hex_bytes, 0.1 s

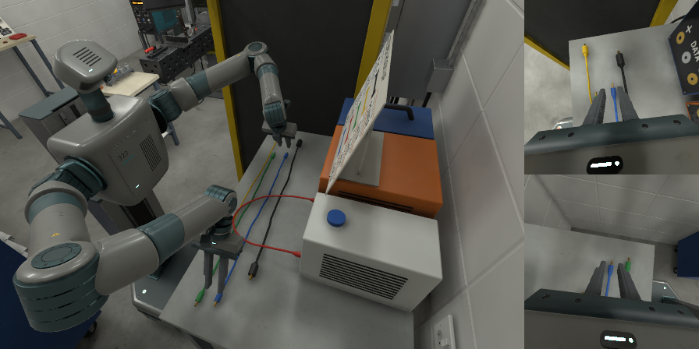R -175 734 306, -16 88 -44, -94 0 34, 28. L 57 733 921, 17 88 44, 93 0 -36, 28. Base. Camera 820, -4 71 71, 100 6 0

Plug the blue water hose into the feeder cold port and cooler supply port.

800800800800800800C72800800800800800800C72800800800
